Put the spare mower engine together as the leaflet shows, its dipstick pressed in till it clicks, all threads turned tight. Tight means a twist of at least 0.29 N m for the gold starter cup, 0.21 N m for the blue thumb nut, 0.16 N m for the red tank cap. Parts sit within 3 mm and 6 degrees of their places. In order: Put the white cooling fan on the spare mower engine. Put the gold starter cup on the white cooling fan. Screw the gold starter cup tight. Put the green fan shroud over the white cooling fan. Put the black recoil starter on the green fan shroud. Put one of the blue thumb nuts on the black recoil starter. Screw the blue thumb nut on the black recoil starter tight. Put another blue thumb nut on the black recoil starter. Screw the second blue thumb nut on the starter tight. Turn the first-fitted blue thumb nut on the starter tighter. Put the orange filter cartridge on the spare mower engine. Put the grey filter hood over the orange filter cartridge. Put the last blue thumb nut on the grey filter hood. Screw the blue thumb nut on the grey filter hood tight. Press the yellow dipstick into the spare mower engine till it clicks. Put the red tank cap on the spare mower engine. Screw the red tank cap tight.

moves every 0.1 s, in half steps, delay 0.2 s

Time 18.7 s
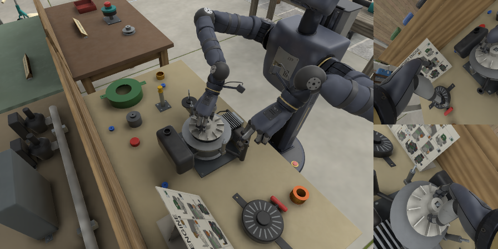C550 R512678406498600500444499417050t515514624i524579625m506580625r490541560l478541554e514614505 L547640359500600500591500542096t515512623i523394624m506394625r490460566l479461560e644616348

Rt500512500i500488500m500489500
Rt500501499i500496500m500495500
Rt502519494i499494498m500494497r500500499l500500499
Rt504537486i498485495m499486494r500500497l501500497
Rt505545479i497480493m499481491
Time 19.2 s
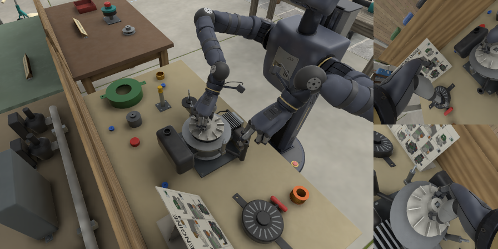C550 R512678406498600500444499417035t515521624i524571626m506572625r490540566l478539559e514614505 L547641358500600500591500542096t515512623i523394624m506394625r490460566l479461560e644616348

R498502502498500498500t505543480r500500497
R496504501t505545479i497476492m500478491r500500497l501500498
R496508501l500500498
R496512501r500500497l500500498
R496518501r500501497l500500498
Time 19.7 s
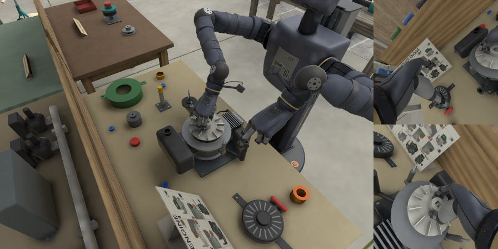C550 R513678406499600499444499417031t516525624i524570625m506571624r490540561l479539556e513615505 L547640359500600500591500542096t515512623i523394624m506394625r490460566l479461560e644616348

R496522501
R496526501r500501498l500501498
R496528501
hold
Rt505545478i497477493r500501498l500501499
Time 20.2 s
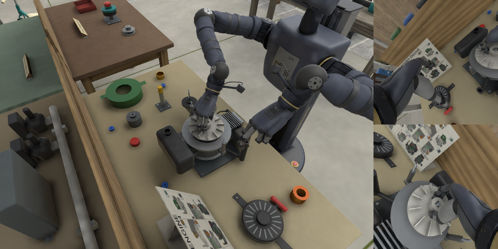C550 R513679406499600499444498417031t516525624i524570625m506571624r490541558l479540553e513616505 L548640359500600500591501542096t515512623i523394624m506394625r490460566l479461560e644616348

hold
R496522501
Rr499502499l500501499
R496524501
R496526501
R496528501
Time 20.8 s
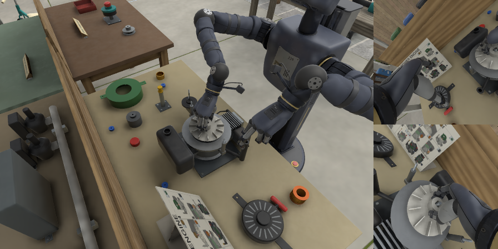C550 R513680406499600499444498417031t516525624i525569625m506571624r490543556l478542551e513616505 L548640359500600500591501542096t515512623i523394624m506394625r490460566l479461560e644616348

R494530501
R494532501
Re501502494
R494530501
hold
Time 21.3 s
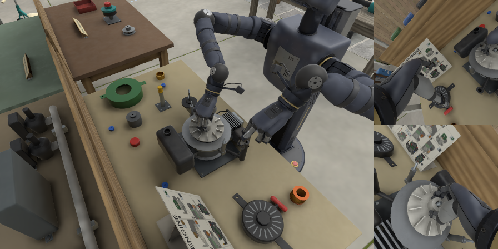C550 R513681406499600498444498417030t516525624i526569625m506572624r490543556l478542551e513617505 L548640359500600500591501542096t515512623i523394624m506394625r490460566l479461560e644616348

hold
R496520499
R498512500t503535486i496483495m499483494
R500506500t501513497i499494499m500494499
R500500500t500499500i500501500m500501500
R500498500t501498500i501502500m501502500
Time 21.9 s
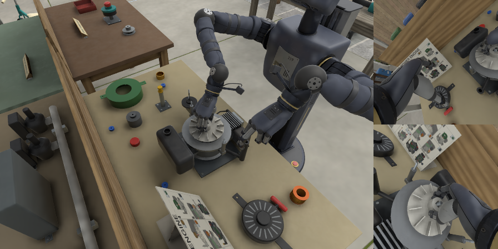C550 R513681406500600499444499417031t515525624i525570625m506572625r490543556l478542551e513616505 L547641359500600500591500542096t515512623i523394624m506394625r490460566l479461560e644616348

R500498500t500497500i500503500m500503500
Rt500497500i500504500m500504500
R500498500t500490500i499508500m500509500r500498504l501498503
Rt500492500i499506500m500505500r500499504l501497505
Rt500495500m500501500r500498507l500499503
